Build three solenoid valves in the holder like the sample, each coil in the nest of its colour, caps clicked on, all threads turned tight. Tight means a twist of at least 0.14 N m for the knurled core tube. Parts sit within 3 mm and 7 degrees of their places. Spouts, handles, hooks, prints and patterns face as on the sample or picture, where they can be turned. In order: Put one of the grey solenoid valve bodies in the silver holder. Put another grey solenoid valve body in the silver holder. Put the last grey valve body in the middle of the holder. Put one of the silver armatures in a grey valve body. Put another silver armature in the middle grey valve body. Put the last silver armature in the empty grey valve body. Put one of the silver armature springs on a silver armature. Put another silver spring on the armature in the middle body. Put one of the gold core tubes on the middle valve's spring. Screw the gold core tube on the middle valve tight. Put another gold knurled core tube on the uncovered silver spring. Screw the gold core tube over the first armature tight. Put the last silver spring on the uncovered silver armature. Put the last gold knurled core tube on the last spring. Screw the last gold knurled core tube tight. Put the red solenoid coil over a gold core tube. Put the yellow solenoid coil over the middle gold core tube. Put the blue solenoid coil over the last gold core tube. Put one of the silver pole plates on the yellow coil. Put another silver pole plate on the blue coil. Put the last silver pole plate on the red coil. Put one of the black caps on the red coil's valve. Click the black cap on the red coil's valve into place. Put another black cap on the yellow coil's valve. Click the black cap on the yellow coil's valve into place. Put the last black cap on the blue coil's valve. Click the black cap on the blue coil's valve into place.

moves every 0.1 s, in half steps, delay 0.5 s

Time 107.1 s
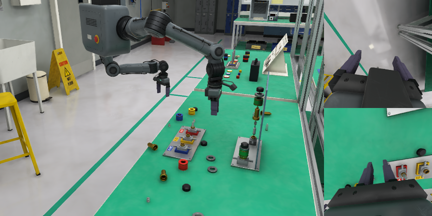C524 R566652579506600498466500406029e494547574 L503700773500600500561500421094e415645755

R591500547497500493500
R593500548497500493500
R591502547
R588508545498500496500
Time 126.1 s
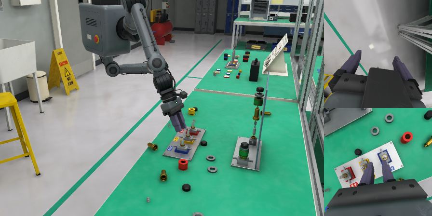C524 R520650533535590475442500418025e470522578 L503700773500600500561500421094e415645755

R478512601513500520500
R479528595512500519500
R484544584513500517500
R488552558512500515500
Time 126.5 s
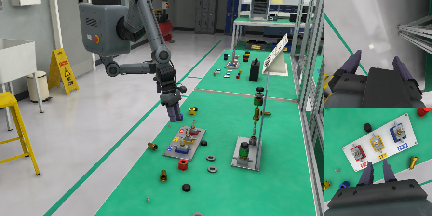C524 R515650557521596485442500418029e476513584 L503700773500600500561500421094e415645755

R493552531510500511500
R498538511505498508500
R501520503
R500508500500500500500
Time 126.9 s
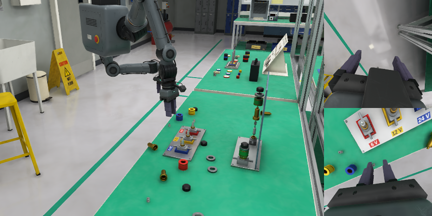C524 R510654578508600494442500418029e482512587 L503700773500600500561500421094e415645755

hold
R500500500
hold
hold
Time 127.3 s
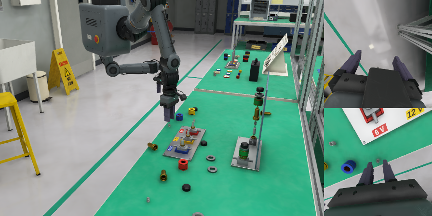C524 R509664584500600500443500418029e490520584 L503700773500600500561500421094e415645755

R500510500
R500520500
R500526500
R500528500
R500522500
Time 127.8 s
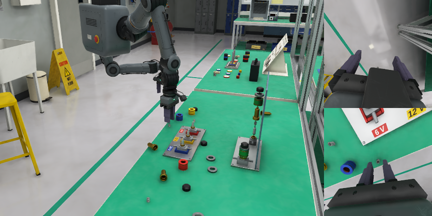C524 R509665584500600500443500418029e490521583 L503700773500600500561500421094e415645755

R500516500
hold
hold
R500500500500500500471
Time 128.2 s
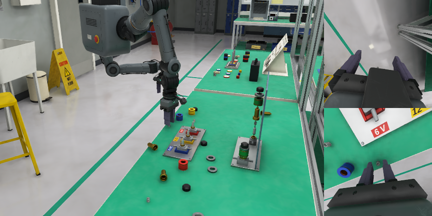C524 R509669584500600500443500418029e492525582 L503700773500600500561500421094e415645755

hold
hold
hold
hold
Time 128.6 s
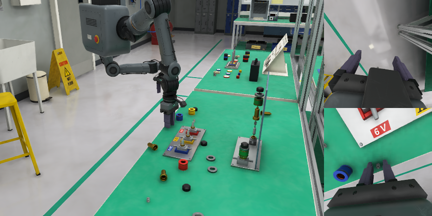C524 R509672584500600500443500418029e494528581 L503700773500600500561500421094e415645755

hold
hold
hold
R500486500
R501468498e478474505
